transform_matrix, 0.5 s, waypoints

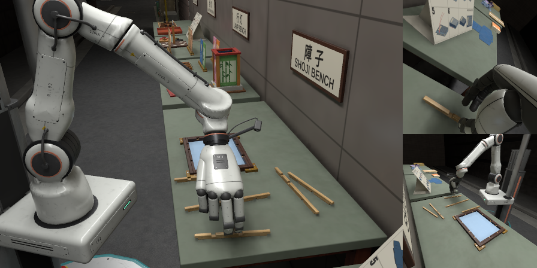R 520 41 57, 2 1 -100, 33 -94 -1, 25, tips 22 44 177, 33 90 178, 9 89 178, -14 57 94, -30 55 85. Camera 680 -669 634, -28 87 -42, 96 29 -4
matrix: 0.944 0.331 0.018 0.520 0.331 -0.944 0.015 0.041 0.021 -0.008 -1.000 0.057; gripper: 0.025; thumb: 0.022 0.044 0.177; index: 0.033 0.090 0.178; middle: 0.009 0.089 0.178; ring: -0.014 0.057 0.094; little: -0.030 0.055 0.085

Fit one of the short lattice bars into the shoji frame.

matrix: 0.946 0.322 0.017 0.518 0.322 -0.947 0.014 0.042 0.020 -0.008 -1.000 0.015; index: 0.033 0.090 0.177; middle: 0.009 0.090 0.178
